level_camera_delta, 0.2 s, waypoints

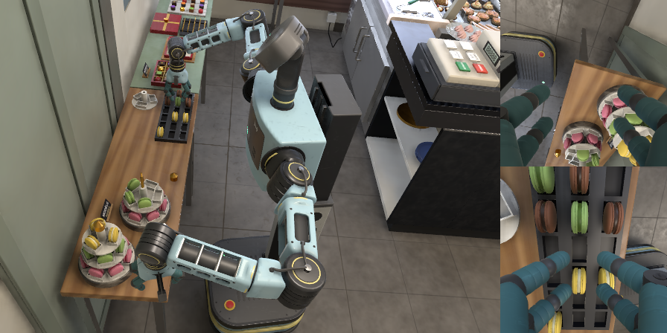R -176 1108 1407, 1 100 -1, 100 -1 2, 25, tips 19 -20 131, 19 21 131, -19 21 131, -19 -20 132. L -120 961 510, -6 98 20, -96 0 -28, 63, tips 19 40 131, 19 -40 131, -19 -40 131, -19 40 131. Base. Camera 1203, 8 73 68, 99 -11 0

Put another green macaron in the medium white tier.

R495526553501504501501i500500500m500501500r500500500 L500500500500501500500t500500500i500500500m500500500r500500500 B500500500
